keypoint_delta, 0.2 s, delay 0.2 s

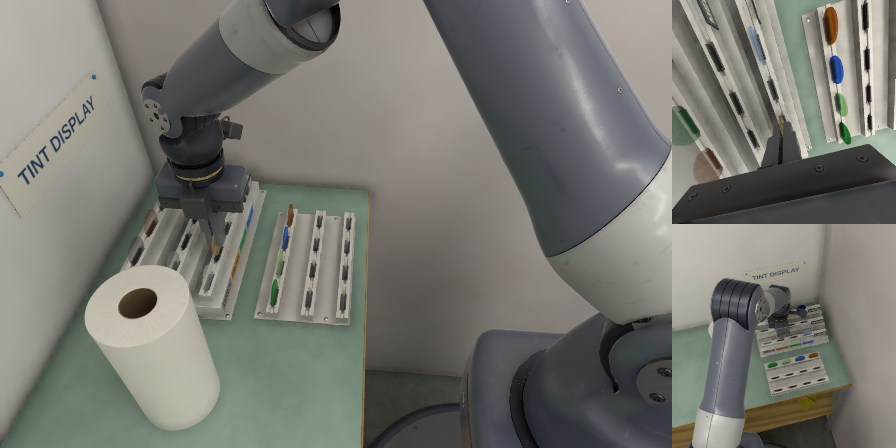R -167 489 457, 1 100 -1, 100 -1 -7, 2. Base. Camera 563, 2 71 71, 100 -3 0

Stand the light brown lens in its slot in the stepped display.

R500505498505500501496500501 B500500500
